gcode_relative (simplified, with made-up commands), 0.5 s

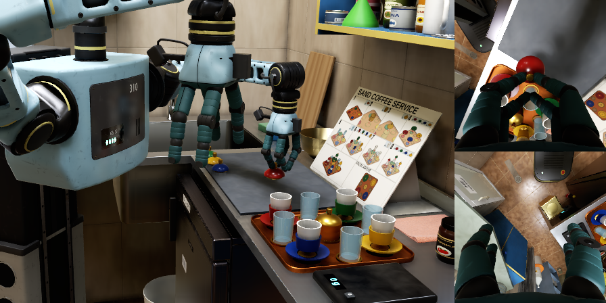R 423 -265 334, 0 0 -100, 0 100 0, 112, tips 19 -66 131, 19 66 131, -19 66 131, -19 -66 131. L 354 360 128, 0 0 -100, 37 93 0, 7, tips 18 11 130, 19 -12 131, -19 -6 130, -19 6 130. Base. Camera 709 -939 526, -35 90 -27, 93 37 3

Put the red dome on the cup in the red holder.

T1 G91 G1 X0.2 Y-0.6 Z-0.2
T2 G91 G1 X36.2 Y-81.7 Z-0.5 A0.0 B0.0 C0.0 S0.0
